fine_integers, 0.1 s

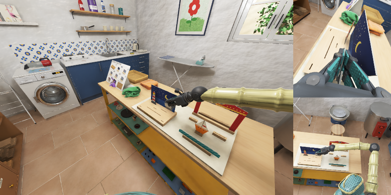R 697 273 144, 14 74 -65, 99 -16 3, 2. Base. Camera 122 54 574, 67 50 -54, 60 -80 0
69702,27326,14403,-18679,-16036,-8795,207,0,0,0

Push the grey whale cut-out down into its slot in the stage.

69997,30343,12634,-18689,-16040,-8898,0,-3,2,2
